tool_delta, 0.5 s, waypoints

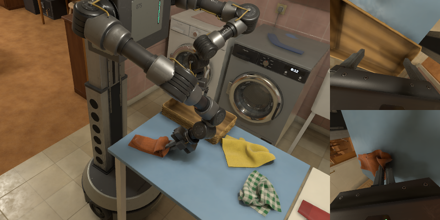R 95 879 840, -60 77 23, 71 64 -28, 6. L 197 770 1073, 0 100 0, -92 0 40, 110. Base. Camera 903, 5 62 78, 100 -9 0

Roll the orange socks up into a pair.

R499512443457500500499 L501500500500501500500
